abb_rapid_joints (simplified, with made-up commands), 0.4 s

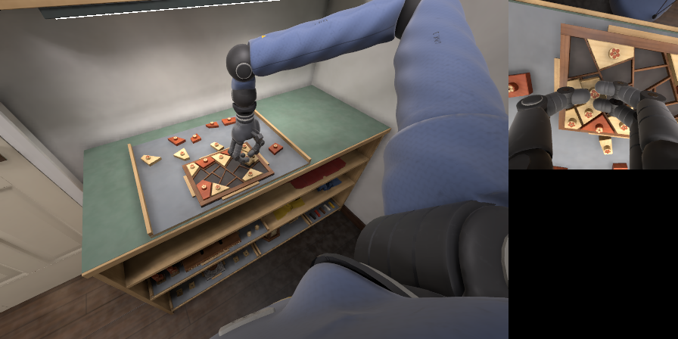R joints 115 52 -121 121 -74 9 61, 640 -320 888, -2 0 -100, -9 100 0, 5, tips 0 -16 158, 15 12 161, -15 11 160. Torso joints 617. Base. Camera 125 -48 1433, 59 -35 -73, -51 -86 0
MoveAbsJ [115.2,52.1,-120.5,120.8,-74.3,8.6,60.5], v10, fine, tool0;
g_MoveTo 4.7;
Set_thumb [0.0,-16.0,158.0];
Set_index [15.2,11.8,160.6];
Set_middle [-15.2,10.6,160.1];
Set_torso [616.9];
Set_base [0.0,0.0,0.0];

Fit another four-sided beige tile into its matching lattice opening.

MoveAbsJ [115.4,52.5,-121.4,121.3,-73.1,7.4,60.6], v10, fine, tool0;
g_MoveTo 0.8;
Set_thumb [0.0,-15.0,157.8];
Set_index [15.2,9.4,159.4];
Set_middle [-15.2,8.6,159.4];
